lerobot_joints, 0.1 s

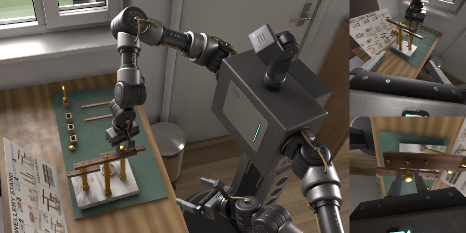R joints 121 20 -126 109 -58 19 -102, 506 -179 244, 0 0 -100, 99 13 0, 33. L joints 87 67 -78 144 -34 -4 -89, 416 141 357, 33 -83 -46, -94 -30 -13, 110. Torso joints 798. Base. Camera 886 645 1503, -38 -53 -76, -87 49 9
{"right_j1.pos": 120.6, "right_j2.pos": 19.9, "right_j3.pos": -126.5, "right_j4.pos": 108.7, "right_j5.pos": -57.6, "right_j6.pos": 19.4, "right_j7.pos": -102.2, "right_grip.pos": 30, "left_j1.pos": 87.0, "left_j2.pos": 66.8, "left_j3.pos": -78.3, "left_j4.pos": 143.9, "left_j5.pos": -34.4, "left_j6.pos": -4.2, "left_j7.pos": -88.8, "left_grip.pos": 100, "t1.pos": 798.4, "forward.pos": 0.0, "left.pos": 0.0, "turn_left.pos": 0.0}

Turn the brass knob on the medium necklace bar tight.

{"right_j1.pos": 120.6, "right_j2.pos": 19.9, "right_j3.pos": -126.5, "right_j4.pos": 108.6, "right_j5.pos": -57.5, "right_j6.pos": 19.5, "right_j7.pos": -129.9, "right_grip.pos": 30, "left_j1.pos": 87.1, "left_j2.pos": 66.7, "left_j3.pos": -78.3, "left_j4.pos": 143.9, "left_j5.pos": -34.5, "left_j6.pos": -4.2, "left_j7.pos": -88.6, "left_grip.pos": 100, "t1.pos": 797.6, "forward.pos": 0.0, "left.pos": 0.0, "turn_left.pos": 0.0}
